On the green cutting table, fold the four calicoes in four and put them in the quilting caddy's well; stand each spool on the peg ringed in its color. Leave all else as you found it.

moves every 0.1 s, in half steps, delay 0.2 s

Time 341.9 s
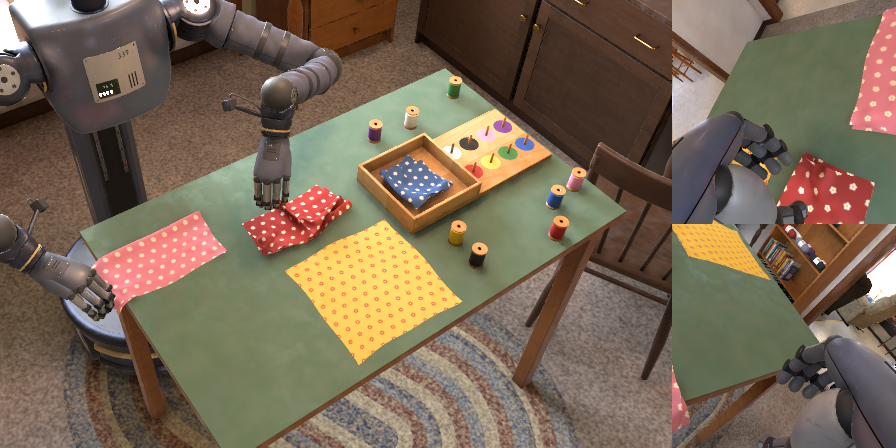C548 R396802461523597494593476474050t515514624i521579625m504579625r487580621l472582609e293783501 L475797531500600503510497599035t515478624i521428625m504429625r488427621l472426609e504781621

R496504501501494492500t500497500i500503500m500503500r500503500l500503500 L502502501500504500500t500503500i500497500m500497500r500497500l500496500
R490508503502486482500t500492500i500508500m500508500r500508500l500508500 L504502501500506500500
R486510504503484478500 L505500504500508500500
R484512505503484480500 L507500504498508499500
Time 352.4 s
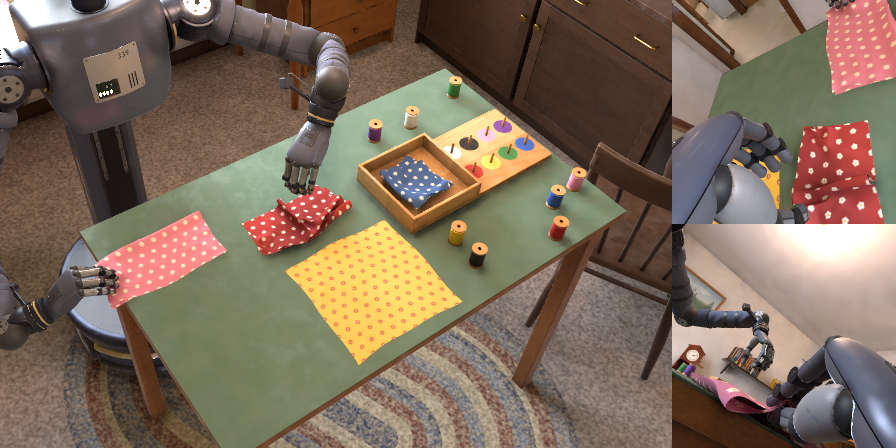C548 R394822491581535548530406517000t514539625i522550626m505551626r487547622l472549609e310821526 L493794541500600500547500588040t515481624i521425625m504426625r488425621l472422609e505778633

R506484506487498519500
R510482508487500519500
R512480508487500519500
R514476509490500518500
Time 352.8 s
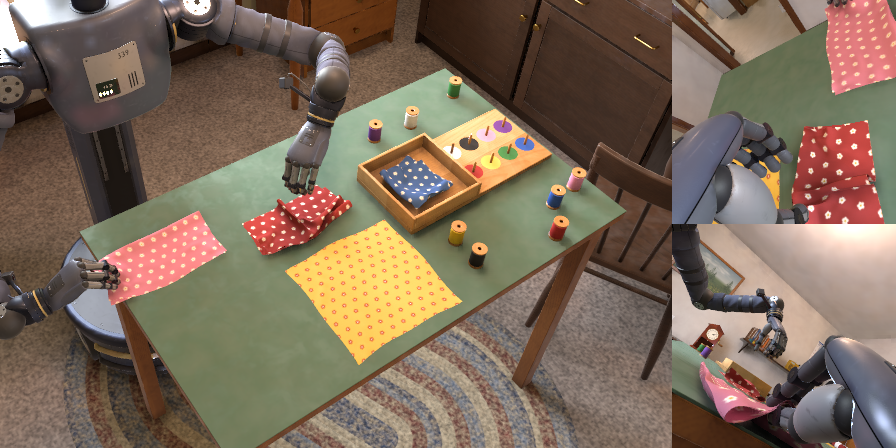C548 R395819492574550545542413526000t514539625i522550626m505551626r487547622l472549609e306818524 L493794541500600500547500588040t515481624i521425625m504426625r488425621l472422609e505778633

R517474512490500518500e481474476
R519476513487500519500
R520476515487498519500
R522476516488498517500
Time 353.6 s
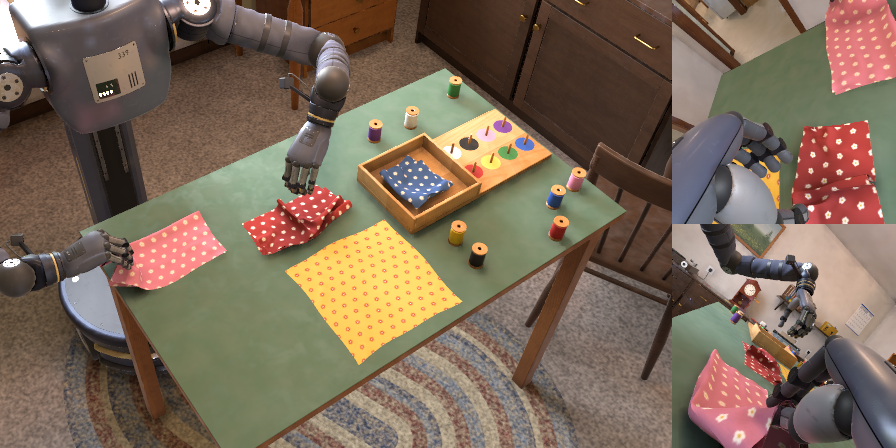C548 R403810497557575534563434541000t514540625i522550626m505551626r487547622l472549609e301809515 L493794541500600500547500588040t515481624i521425625m504426625r488425621l472422609e505778633

R527486520487500519500
R529486520488500517500
R529488520488498517500
R529490520488498517500
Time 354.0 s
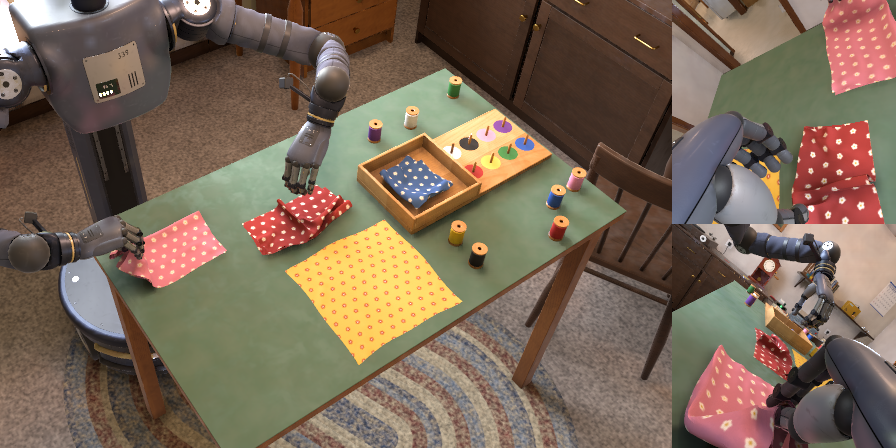C548 R407807501546584528571446546000t514540625i522550626m505551626r487547622l472549609e304804508 L493794541500600500547500588040t515481624i521425625m504426625r488425621l472422609e505778633

R529492520487500519500
R530494523487500519500
R530496523487500519500
R530498523489500520500
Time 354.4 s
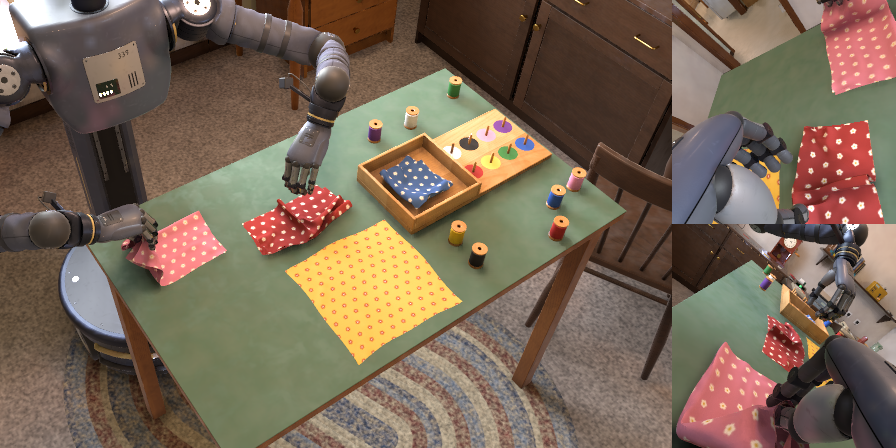C548 R413805505534592520576460551000t514540625i522550626m505551626r487547622l472549609e310800502 L493794540500600500547500588040t515481624i521425625m504426625r488425621l472422609e505778633

R531500521490500518500
R531504521488498517500
R528506522487498519500
R528506522487500519500
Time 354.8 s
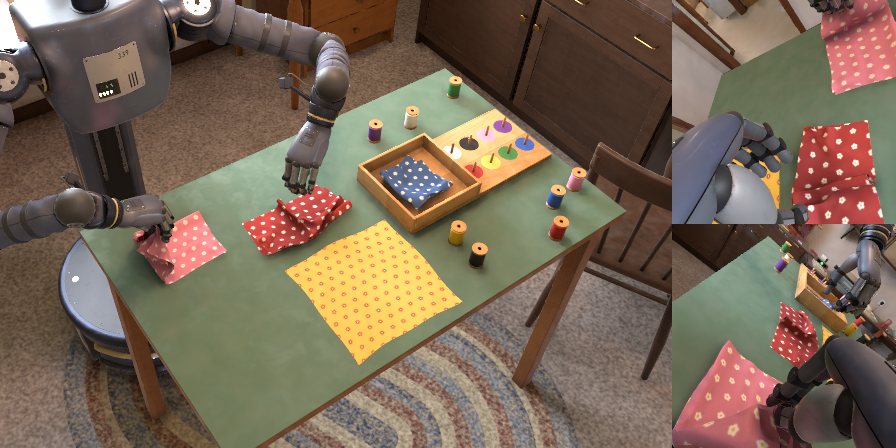C548 R420804510519597511581478554000t514540625i522550626m505551626r487547622l472549609e321798496 L493794541500600500547500588040t515481624i521425625m504426625r488425621l472422609e505778633

R529508520487500519500
R529510520487498519500
R529512520488498517500
R527514520488500517500
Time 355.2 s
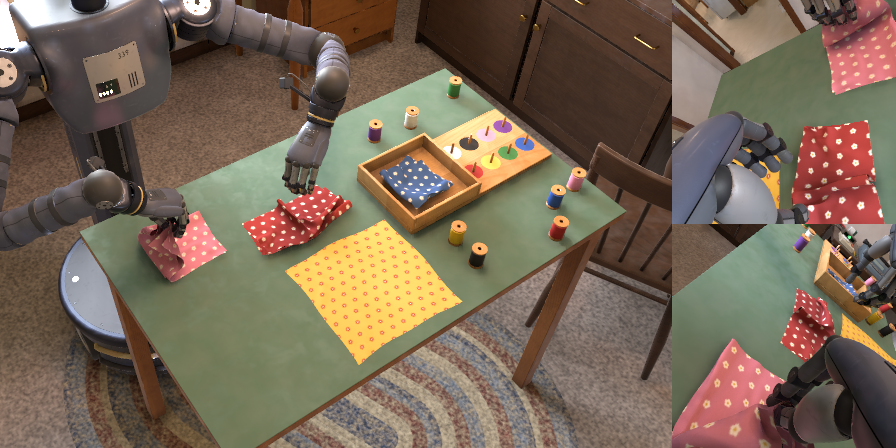C548 R425805514507600503583493556000t514540625i522550626m505551626r487547622l472549609e333795493 L493794541500600500547500588040t515481624i521425625m504426625r488425621l472422609e505778633

R525516519487500519500
R525518519487498519500
R525520519487498519500
R523522519490500518500
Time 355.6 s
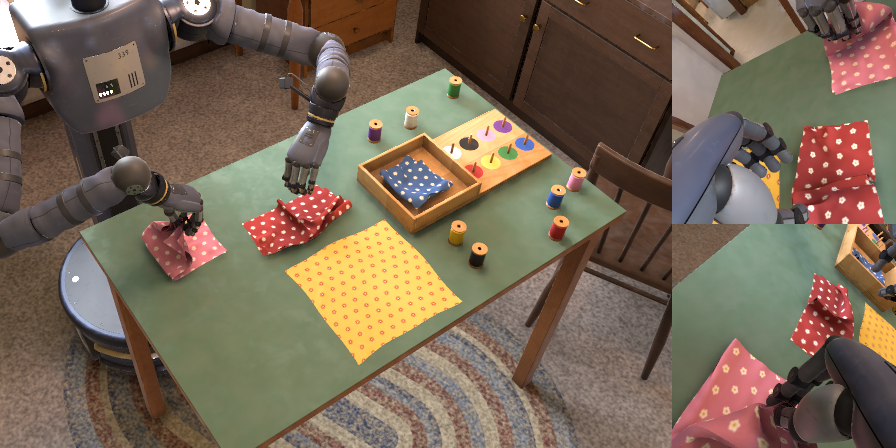C548 R430808517493600494582509556000t514541625i522550626m505551626r487547622l472549609e345792492 L493794541500600500547500588040t515481624i521425625m504426625r488425621l472422609e505778633

R522524516488500517500
R520524515487498519500
R518524515487498519500
R517524512490500518500
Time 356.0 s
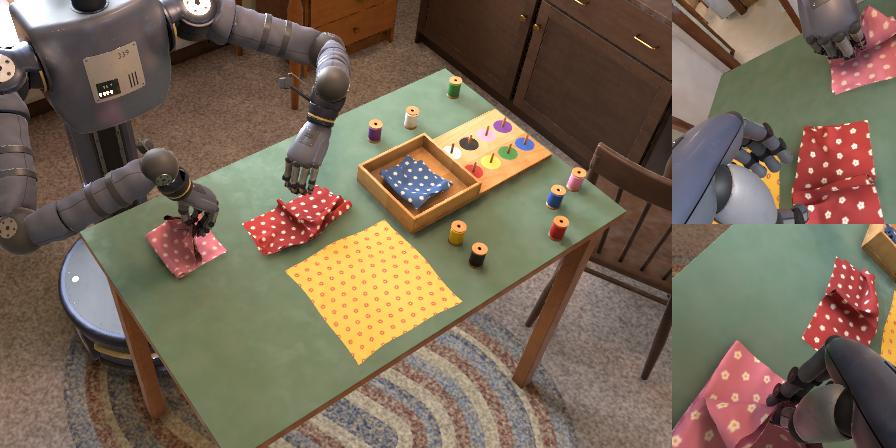C548 R435813521478596484579527555000t514541625i522550626m505551626r487547622l472549609e357790493 L493794541500600500547500588040t515481624i521425625m504426625r488425621l472422609e505778633

R516522510491500514500
R510520508
R506516506497500501500
R505514504
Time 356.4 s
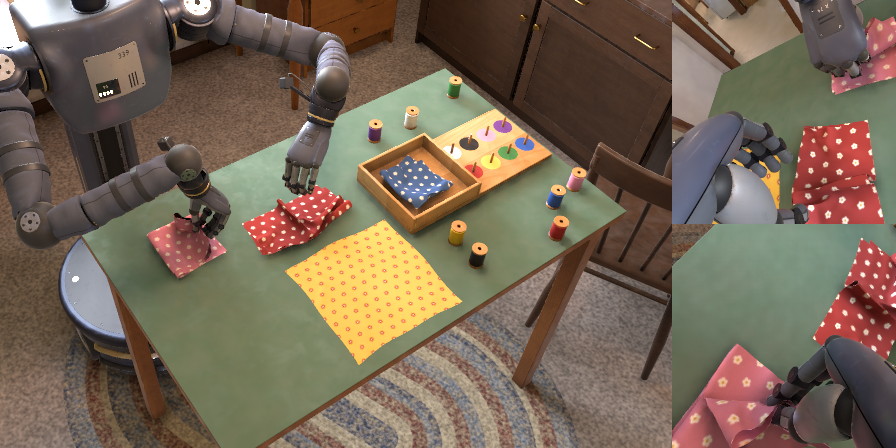C548 R438817523467591477574540553000t514541625i522550626m505551626r487547622l472549609e366788495 L493794541500600500547500588040t515481624i521425625m504426625r488425621l472422609e505778633

R503512503
hold
hold
hold
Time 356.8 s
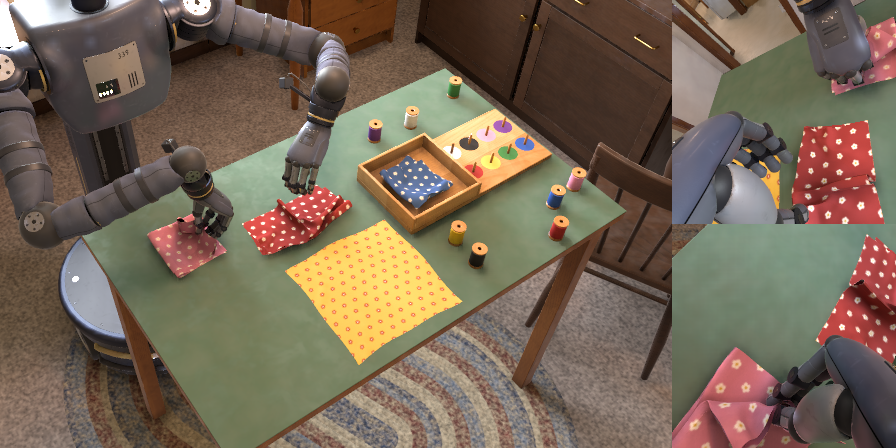C548 R439819524467591476574541553000t514541625i522550626m505551626r487547622l472549609e367789496 L493794541500600500547500588040t515481624i521425625m504426625r488425621l472422609e505778633

Rt505532484i497480491
Rt503522489i498488494m499495496r500504500l499505500
Rt502502497i499504499m499507499r500513501l499511501
Rt501488499i499513500m499513499r499516500l499518501
Rt501485501i499515500m500514500r501511500l501515500
Rt501485501i499513500r501508499l501508499
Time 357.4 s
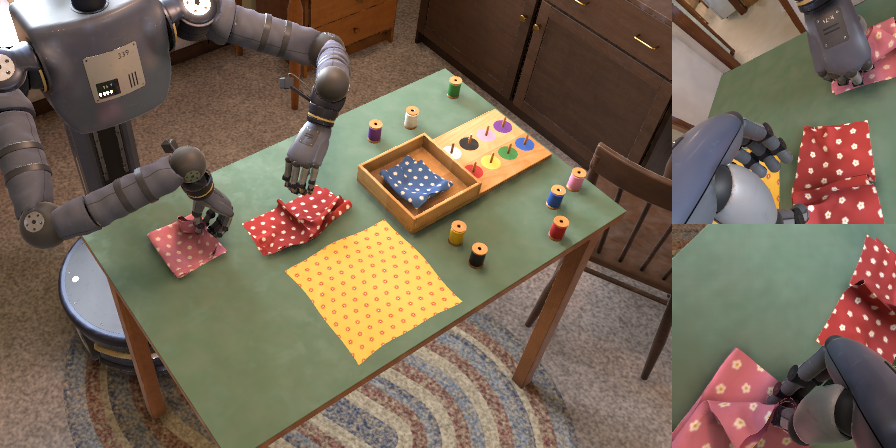C548 R439819524467591476575541553000t514541624i522552626m504553625r487552622l471553610e367789496 L493794541500600500547500588040t515481624i521425625m504426625r488425621l472422609e505778633

Rt500494501i500505500l501504499
Rt500499500m500501500
Rr500502500
hold
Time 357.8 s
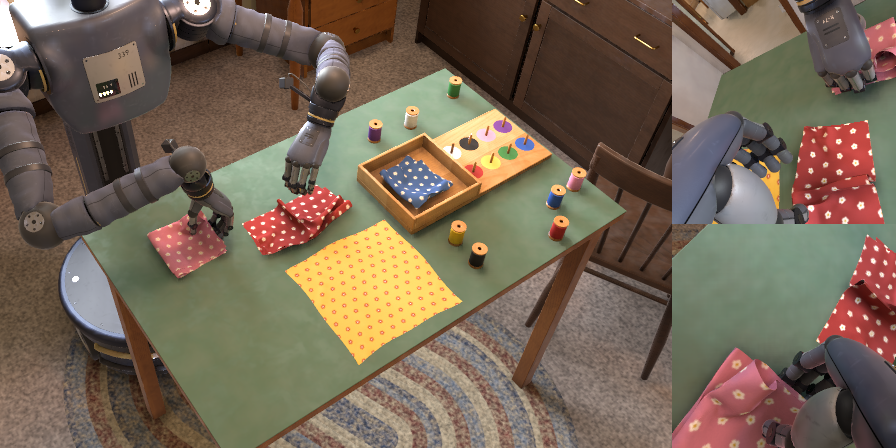C548 R439819524467591476575541553025t515526624i521567625m504567625r488565621l472568609e367789496 L493794541500600500547500588040t515481624i521425625m504426625r488425621l472422609e505778633

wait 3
R502500501
R505498504503500497500
R509496505504500495500
R510496508504500493500
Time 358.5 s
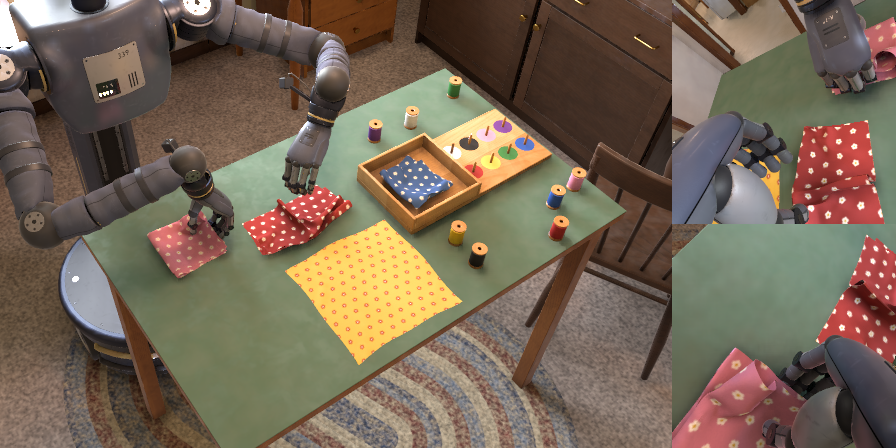C548 R439819524467591476575541553025t515527624i521567626m504567625r488567621l472569609e367789496 L493794541500600500547500588040t515481624i521425625m504426625r488425621l472422609e505778633

R513492511508500490500
R515490512508500488500
R514486509508500488500
R512484508508500488500
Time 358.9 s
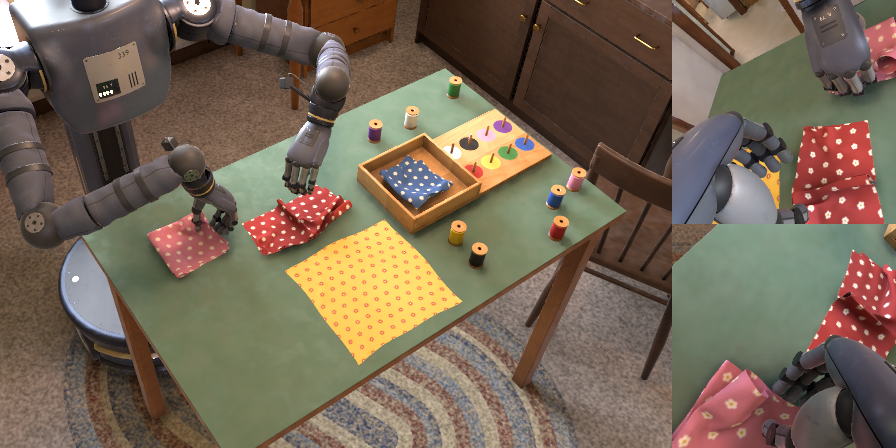C548 R442818526473594481577533555025t515527624i521567626m504567625r488567621l472569609e367790497 L493794541500600500547500588040t515481624i521425625m504426625r488425621l472422609e505778633

R510480508508500490500
R510478508508500490500
R507484504
hold
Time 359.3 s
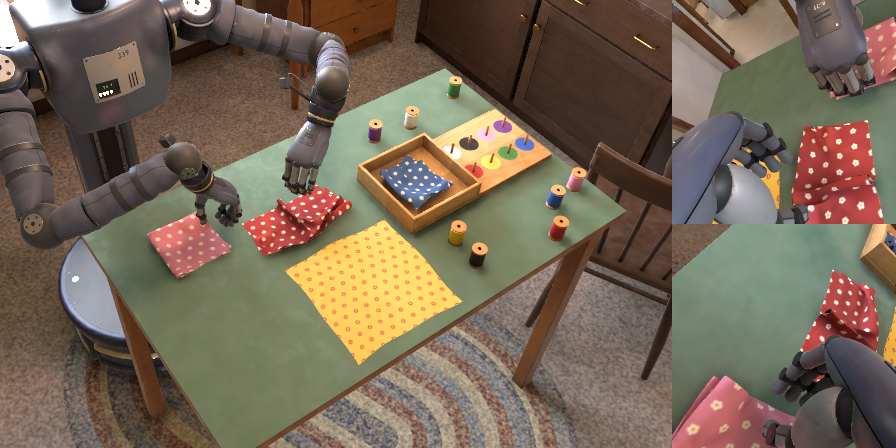C548 R445813528481597486579524556025t515527624i521567626m504567625r488567621l472569609e367790497 L493794541500600500547500588040t515481624i521425625m504426625r488425621l472422609e505778633

hold
hold
R499498497501504498500t500505500i500494500m500495500r500496500l500495500
R496492494501508496500
R493488489502510494500t500505500m500495500r500496500l501495500
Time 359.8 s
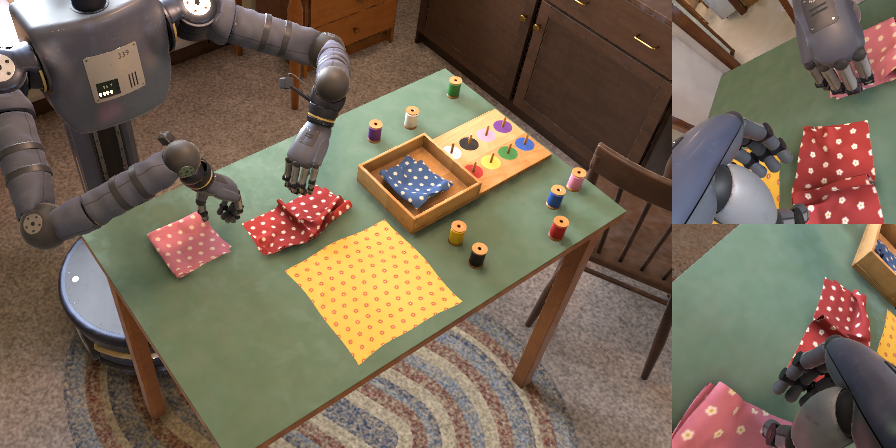C548 R446812529482598488580521557024t515527624i521566626m504567625r488567621l472569609e367790497 L493794541500600500547500588040t515481624i521425625m504426625r488425621l472422609e505778633

R491484484502510494500t500503499i500497499m500499499r500497500
R488482479501508496500t501511497i500494498m500497499
R485482476501508496500t500502499i500498499m500499500
R479482469501510496500t500507498i500496499m500498500
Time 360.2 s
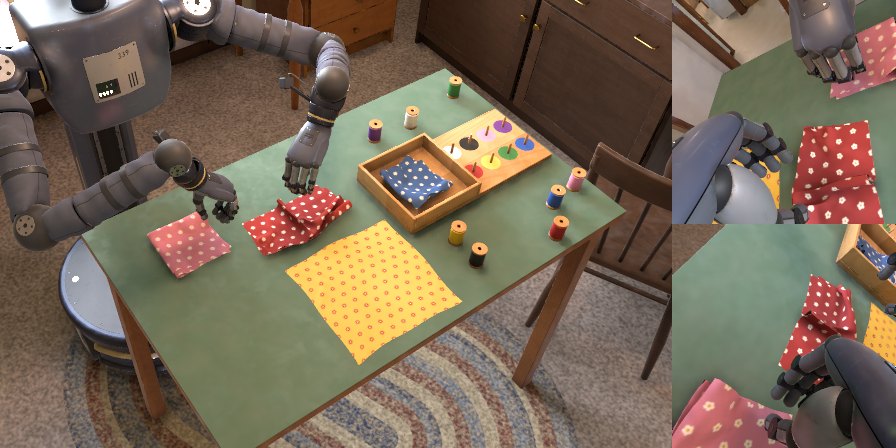C548 R444809526485598490584518551012t515533624i521560625m504561625r488562621l473563609e364790496 L493794541500600500547500588040t515481624i521425625m504426625r488425621l472422609e505778633

R474482466501510496500t501511496i500494498m500497499 L498502499500502500500
R471482462503510497500 L492504497500504500500
R469486460503510497500t499492503i500506502m500501501 L486504497500508500500
R467488459501510496500i500506502 L479506495503510499500
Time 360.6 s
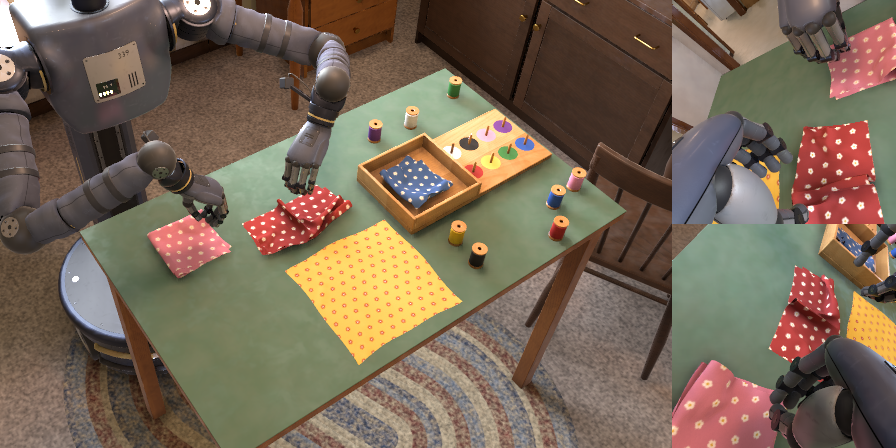C548 R440804520488599492588515545000t516543621i521554623m504558624r488561621l473563609e358789493 L492794540500600500548500588040t515481624i521425625m504426625r488425621l472422609e505778633

R467490459501508496500 L474506491503510499500
R466490459501508496500 L466508488500510500500
R466492459501510496500 L458508486500510500500
R467494461501510496500 L451508483500510500500
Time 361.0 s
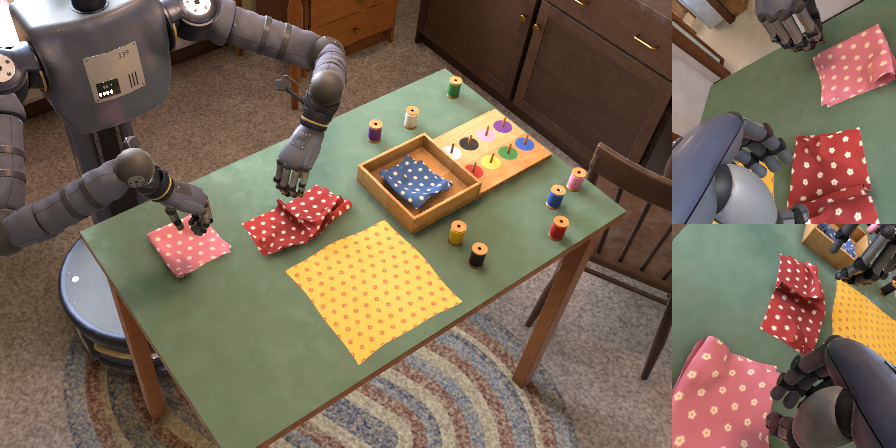C548 R434802512490599494591512540010t515535624i521560625m504560625r488561621l473563609e349789490 L489794539500600501553499585040t515481624i521425625m504426625r488425621l472422609e505779630

R465496460501510496500 L448508480500510500500
R465496460501508496500 L446510479500510500500
R466496459501508496500 L445510481501510498500
R466496459501510496500 L445508481500510500500
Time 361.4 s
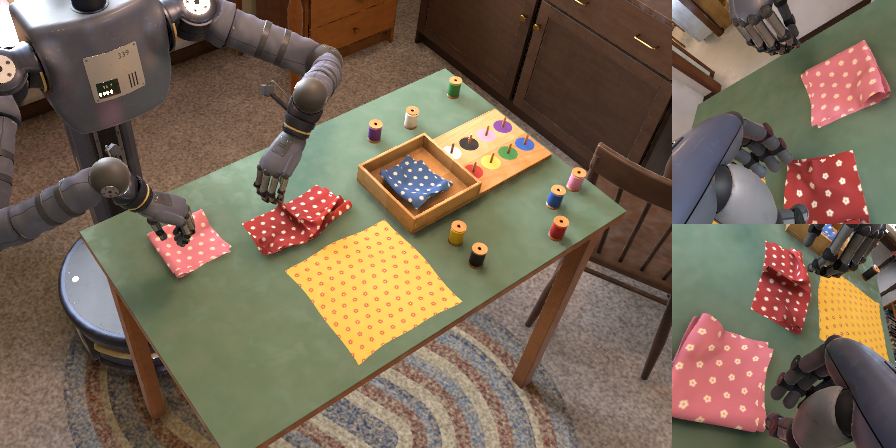C548 R426800502493600496594508533011t515534624i521560625m504560625r488561621l473563609e340788489 L478796535501600501560499580040t515481624i521425625m504426625r488425621l472422609e504781624

R465498460501510496500 L446510479500510500500
R463498460501510496500 L446510479500508500500
R463500460501510496500 L446510479500510500500
R465500460501510496500 L446510479500510500500
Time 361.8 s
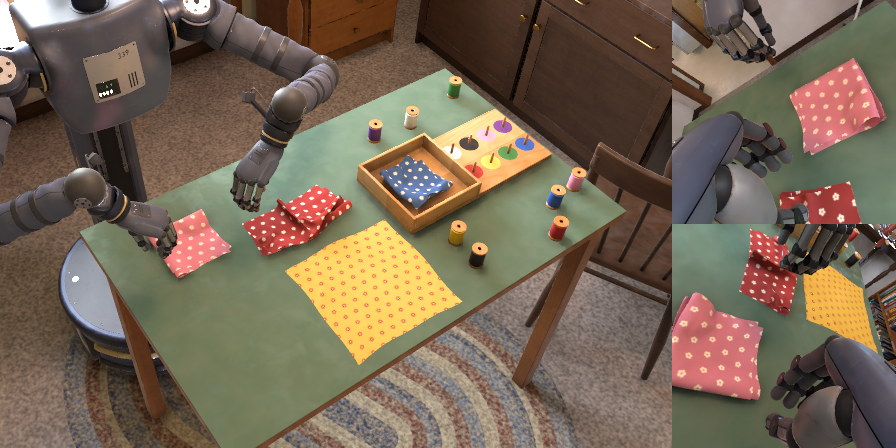C548 R419798494496600498596505526011t515534624i521560625m504560625r488561621l473563609e330788489 L466798531501600501566498575040t515481624i521425625m504426625r488425621l472422609e502783616

R465500460501508496500 L446512479500510500500
R462502462501508496500 L448512480500510500500
R462500462501510496500 L448512480500510500500
R463502460501510496500 L446512479500510500500
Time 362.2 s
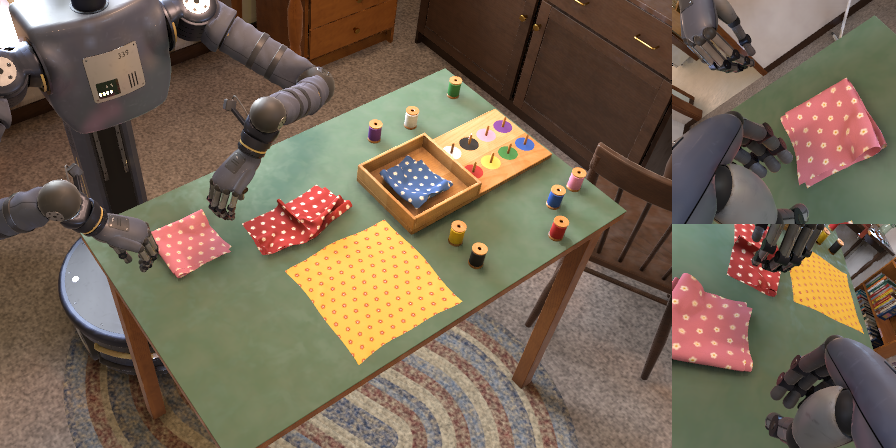C548 R411798485499600499598502520011t515534624i521560625m504560625r488561621l473563609e321787490 L454800526501600501571498570040t515481624i521425625m504426625r488425621l472422609e499785608

R465502460501510496500 L446514477501508498500
R464502462501510496500 L448516478501508498500
R466502465501508496500 L448516478500510500500
R469504468501506496500 L448516478500510500500
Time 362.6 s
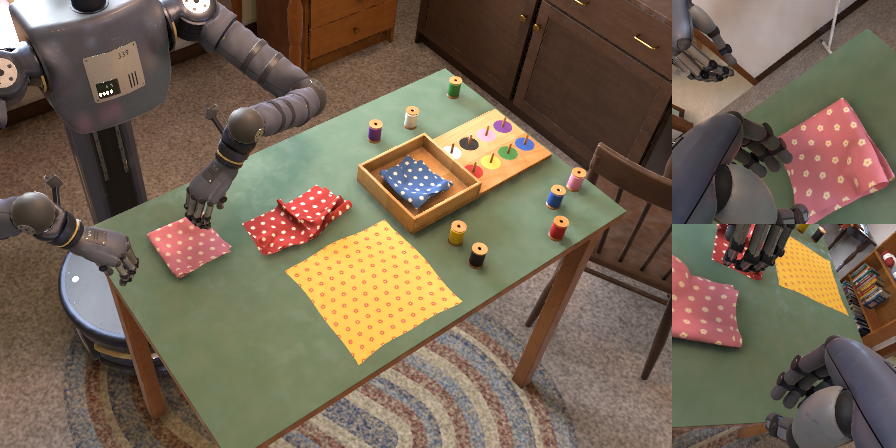C548 R404798477502600500599498512011t515534624i521560625m504560625r488561621l473563609e312785492 L443802521502600502576497565040t515481624i521425625m504426625r488425621l472422609e495787599

R474504472501504498500 L448518478500510500500
R476504477 L451520477500510500500
R481502481 L451520477500510500500
R486502485 L457520479500508500500
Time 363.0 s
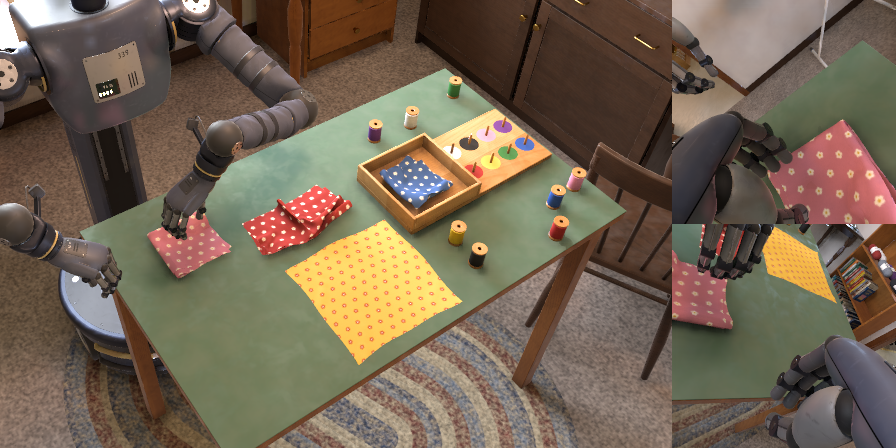C548 R397798470504600501600496508011t515534624i521560625m504560625r488561621l473563609e306784493 L432805517503600502580497559040t515481624i521425625m504426625r488425621l472422609e490788591

R491502490 L462520483500506500500
R495502496 L469518485
R498502499 L473516486
L480514489
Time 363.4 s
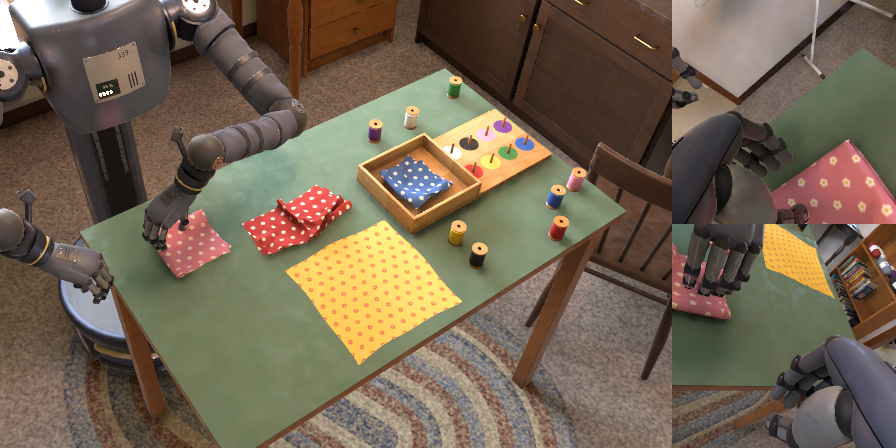C548 R394798467504600501600496508011t515534624i521560625m504560625r488561621l473563609e304783494 L423809512503600502583496555040t515481624i521425625m504426625r488425621l472422609e484790584

L487510494
L494506498
hold
hold
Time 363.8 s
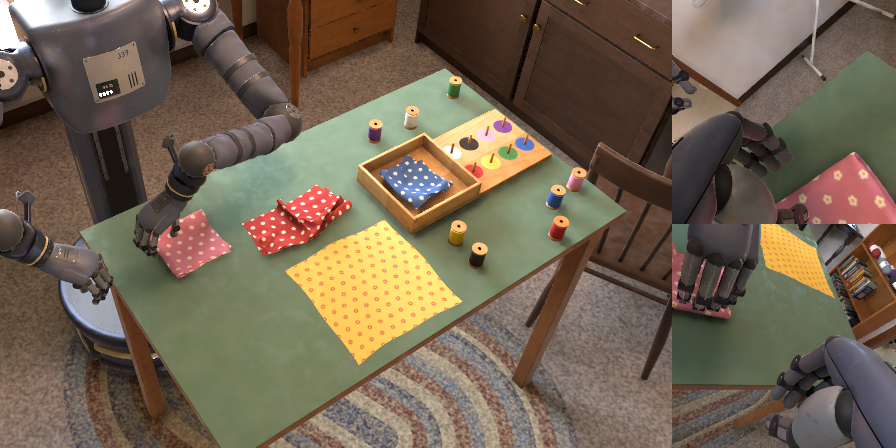C548 R394798467504600501600496508011t515534624i521560625m504560625r488561621l473563609e304783494 L420811510503600502583496555040t515481624i521425625m504426625r488425621l472422609e481791581

L500514500
L501526498
L501534498
L503532499e504504508
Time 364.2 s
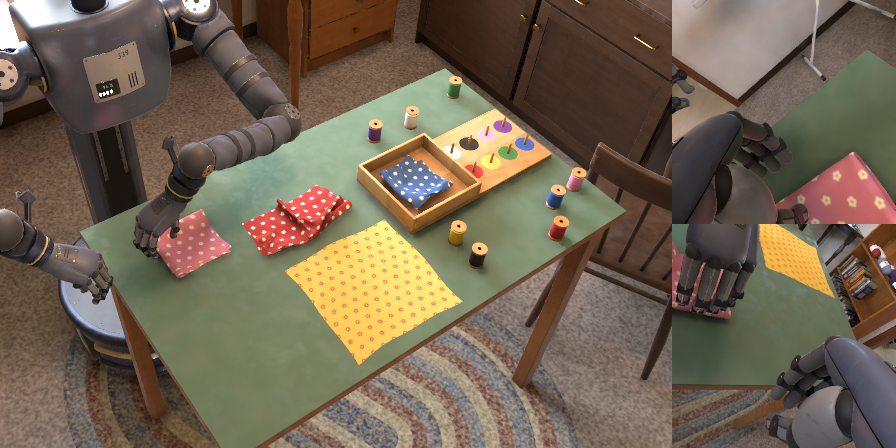C548 R394798467504600501600496508011t515534624i521560625m504560625r488561621l473563609e304783494 L419813510503600502583496555040t515481624i521425625m504426625r488425621l472422609e481791581

L502532501
L500528500
L499524502
L500518500
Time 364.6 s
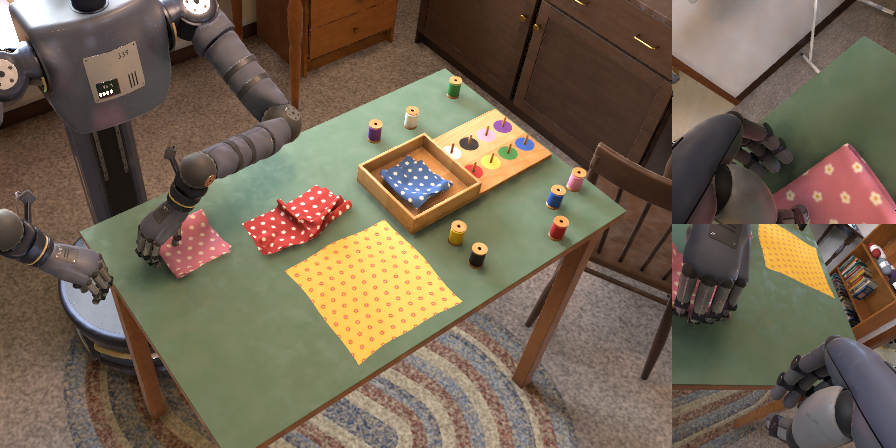C548 R394798467504600501600496508011t515534624i521560625m504560625r488561621l473563609e304783494 L420819510503600502583496555040t515481624i521425625m504426625r488425621l472422609e481793583

R500502500 L500514500
L500510500t500498500i500502500m500502500r500502500l500502500
L502506501t500494500m500501500r500506500l500506500
Lt500497500i500502500m500502500r500503500l500502500
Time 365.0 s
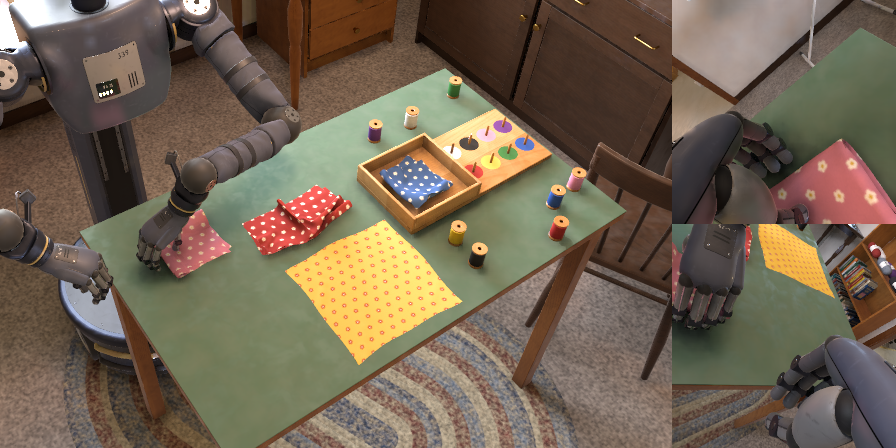C548 R394798467504600501600496508011t515534624i521560625m504560625r488561621l473563609e304783494 L419823510503600502583496555040t515481624i521425625m504426625r488425621l472422609e480795584

L503502503t500495500i500502500r500505500l501505500
Lt501488497i500507499m500504499
L503502503t500501500i500501500m500501500
Lt500494499i500503500m500502500r500502500l500503500
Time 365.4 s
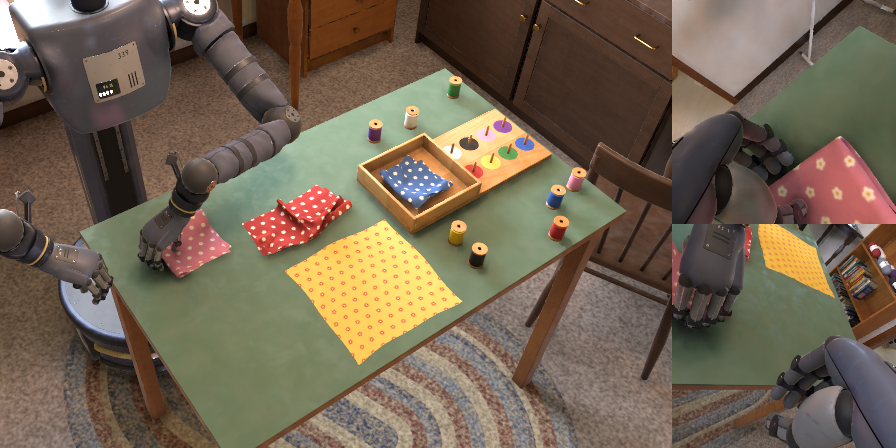C548 R394798467504600501600496508011t515534624i521560625m504560625r488561621l473563609e304783494 L420823510503600502583496555032t515475624i521428625m504428625r488430621l472428610e481795585

L502502501t499503502i500501501m500502501l500501500
L504502501t500499501i500503500m500504500r500503500l500503500
L503502503i500504500m500504500
L503502503t500497500i500502500m500501500r500504500l500504500
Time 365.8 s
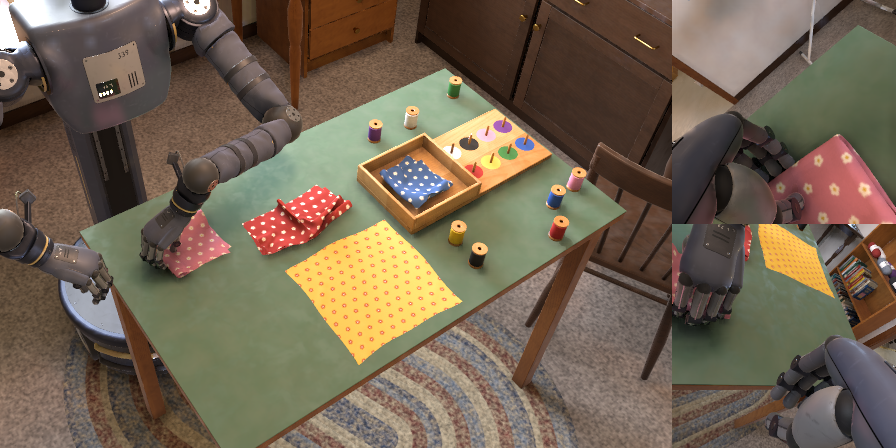C548 R394798467504600501600496508011t515534624i521560625m504560625r488561621l473563609e304783494 L420823510503600502583496555025t515471624i521432625m504431625r488433621l473431610e481795585

Lt501486496i500507498m500503499
L504502501t503475491i499513496m500506498r500503500l500503500
L503502503t503473488i499515495m500508497r500502500l500502500
L503502503t502482492r500502500l500502500
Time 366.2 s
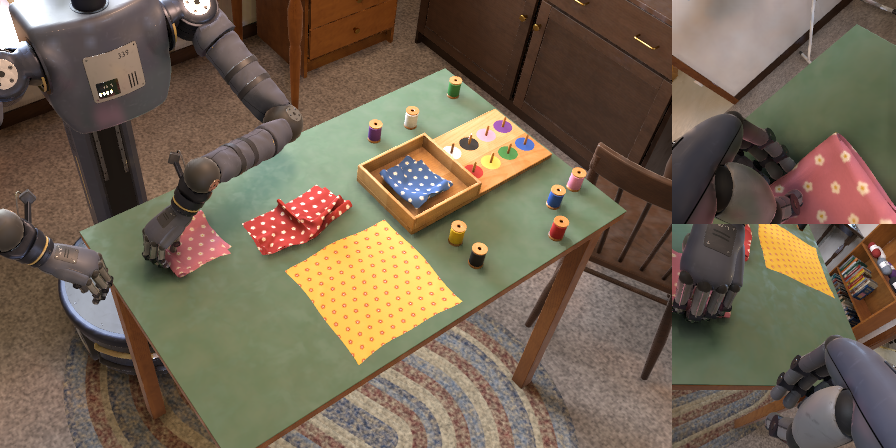C548 R394798467504600501600496508011t515534624i521560625m504560625r488561621l473563609e304783494 L421823511503600502583496555012t516463622i521438624m504435624r488437621l473435610e481795585

Lm501504499r500502500l500502500
L504502501t502485494i500511497r500502500l500502500
L504502501t502485493i500513496m500504500r500503500l500503500
L503502503t502484492
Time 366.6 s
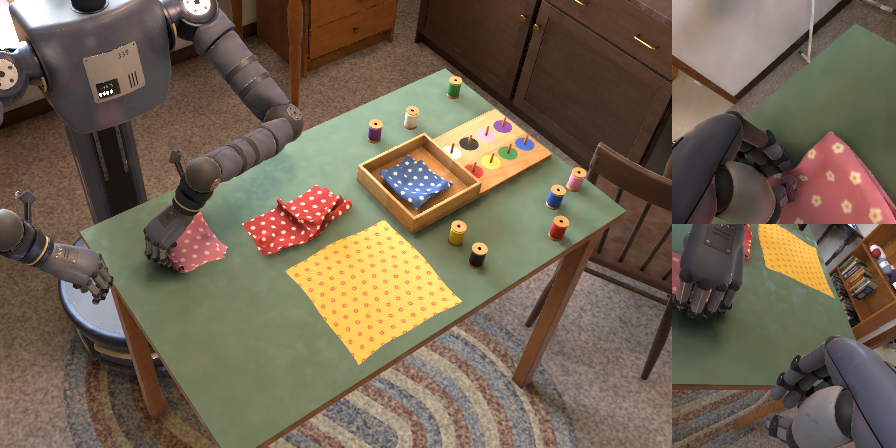C548 R394798467504600501600496508011t515534624i521560625m504560625r488561621l473563609e304783494 L422823511503600502583496555000t516454620i520440624m504440623r488439621l473437610e482795586

L503502503t502484492i500515495m500505499r500503500l500503500
Lt502483492
Li499516495m500505499r500502500
Li498516494m500505498l500501500
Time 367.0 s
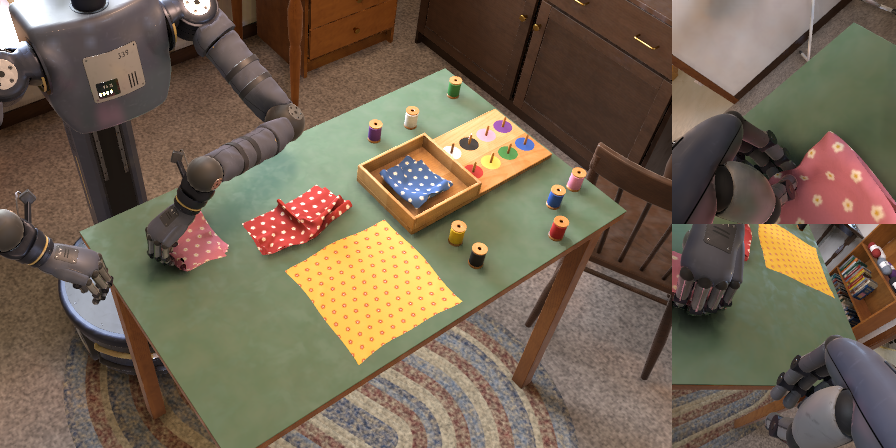C548 R394798467504600501600496508011t515534624i521560625m504560625r488561621l473563609e304783494 L422823512503600502583496555000t517454620i521440625m504441624r488442621l472440610e482795587

Lt502482491i498517494m500506498r500502500l500502500
Lt502481491
hold
Li500518493m501506498r500501500l500501500
Lt503480490r500501500l500501500
hold
Lm500507497r500501500l500501500
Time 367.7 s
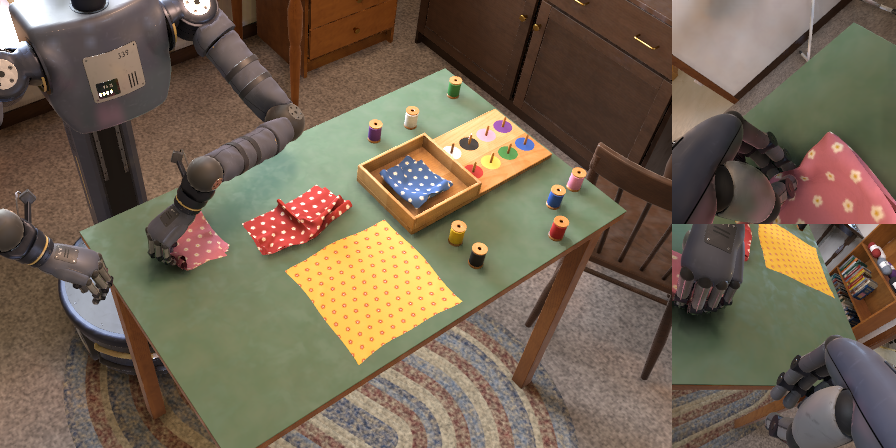C548 R394798467504600501600496508011t515534624i521560625m504560625r488561621l473563609e304783494 L422823512503600502583496555000t517453621i522440626m504442624r488445622l472444610e482795587

L500498500
L500492500r500501500
L501486503
L503482503i497519493
L507476504
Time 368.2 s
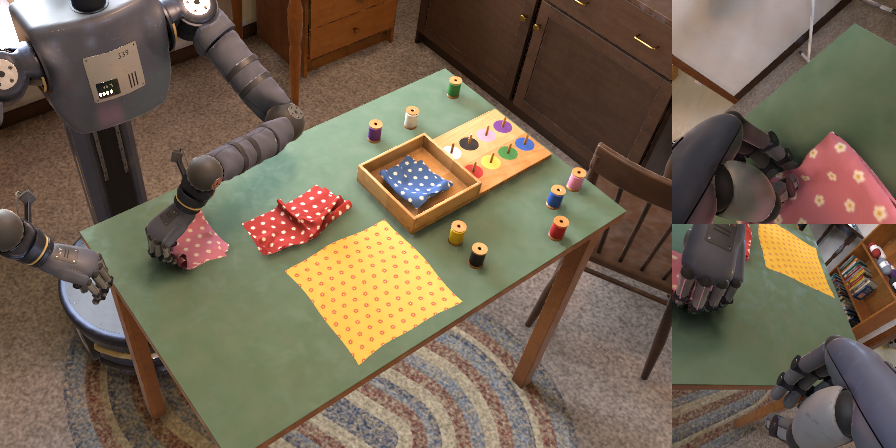C548 R394798467504600501600496508011t515534624i521560625m504560625r488561621l473563609e304783494 L422823512503600502583496555000t517453621i523440626m504443624r488446622l472445610e482795586

L509472505
L508470507t502479489r500501500l500501500
L508470507m501506497
L506482506
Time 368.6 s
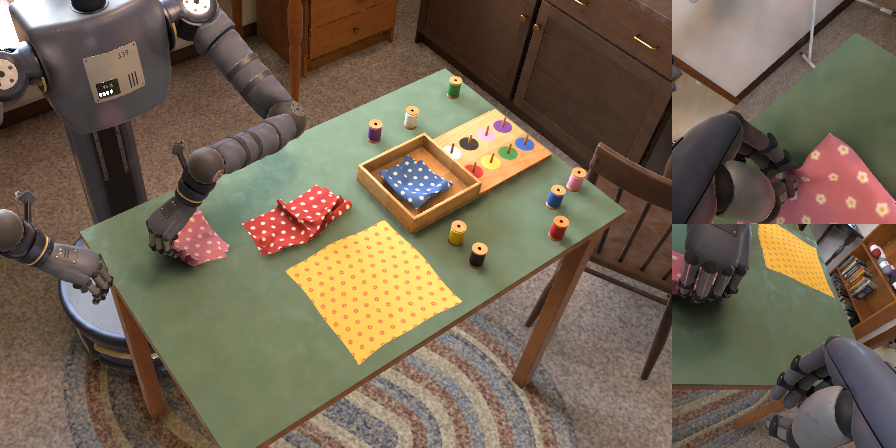C548 R394798467504600501600496508011t515534624i521560625m504560625r488561621l473563609e304783494 L423818512503600502583496555000t516453621i521440626m504444624r488447622l472445610e484793586

hold
hold
hold
L502494501500492500500
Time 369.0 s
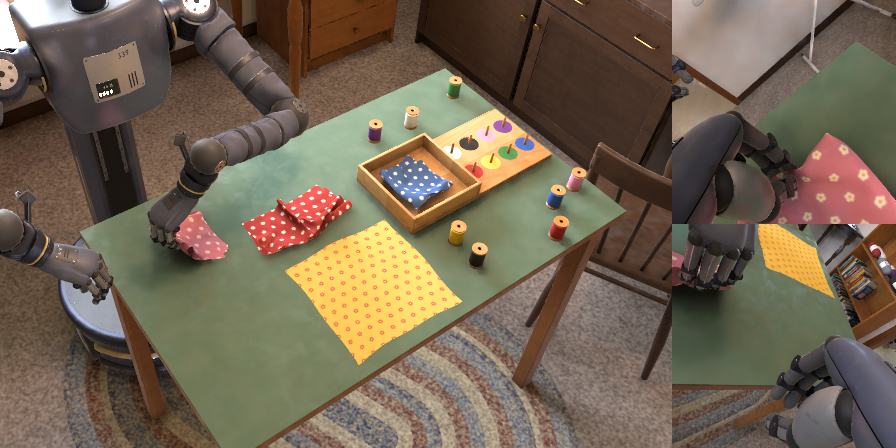C548 R394798467504600501600496508011t515534624i521560625m504560625r488561621l473563609e304783494 L425813514503600502583496555000t516453621i521440626m504444624r488448622l472446610e485791586

L506486502500482500500
L509478505500478500500
L510474508500478500500
L514466509500478500500
